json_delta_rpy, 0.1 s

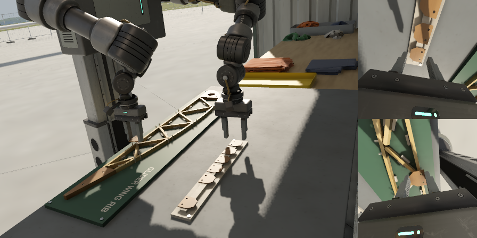R 194 -92 52, 0 0 -100, -96 -28 0, 38. L 485 108 49, 0 0 -100, -96 -29 1, 51. Base. Camera 1078 -646 498, -70 61 -36, 69 71 -13

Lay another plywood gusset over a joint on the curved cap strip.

{"right": {"position": {"x": -0.3, "y": 0.1, "z": -2.7}, "grip": 0.26}, "left": {"position": {"x": 0.0, "y": 0.1, "z": -5.7}, "rotation": {"roll": 0.1, "pitch": -0.2, "yaw": -0.3}}}
